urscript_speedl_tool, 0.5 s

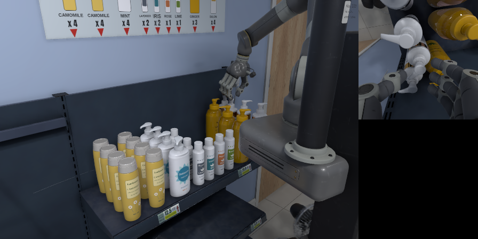R 269 316 1281, -16 97 19, -88 -5 -48, 45, tips 0 -35 176, 30 33 178, 0 33 178, -30 33 178. Base. Camera 601, -1 33 94, 100 3 0

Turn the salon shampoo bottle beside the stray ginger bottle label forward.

speedl(in_tool([0.002, 0.001, 0.105, 0.00, 0.00, 0.00]), a=5)
rq_move(234)
set_thumb([0.000, 0.028, 0.000])
set_index([0.000, -0.032, 0.000])
set_middle([0.000, -0.032, 0.002])
set_ring([0.000, -0.032, 0.002])
set_base([0.000, 0.000, 0.000])
